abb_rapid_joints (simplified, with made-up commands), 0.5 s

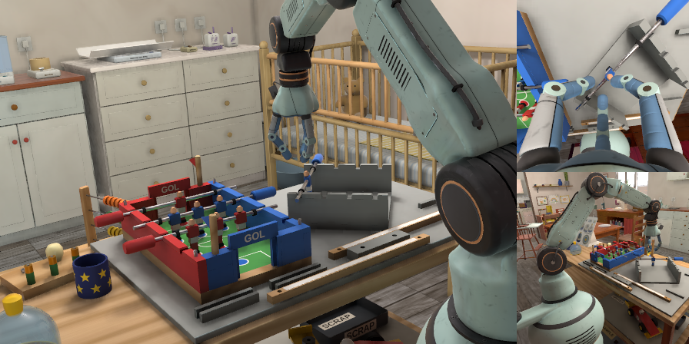R joints 97 37 80 10 61 107, -94 -596 146, -5 -8 -100, -87 49 1, 28, tips 0 -22 146, 19 11 147, -19 11 147. Torso joints 163. Base. Camera 519 505 489, -41 -87 -29, -89 44 -7
MoveAbsJ [97.4,37.0,79.5,10.0,60.5,107.4], v10, fine, tool0;
g_MoveTo 27.9;
Set_thumb [0.0,-21.8,146.5];
Set_index [19.0,10.9,147.0];
Set_middle [-19.2,10.9,146.9];
Set_torso [162.9];
Set_base [0.0,0.0,0.0];

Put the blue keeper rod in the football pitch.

MoveAbsJ [99.1,37.8,81.0,9.8,58.5,116.0], v60, fine, tool0;
g_MoveTo 27.8;
Set_index [19.0,10.8,147.1];
Set_middle [-19.3,10.8,147.0];
Set_base [0.0,0.1,0.0];
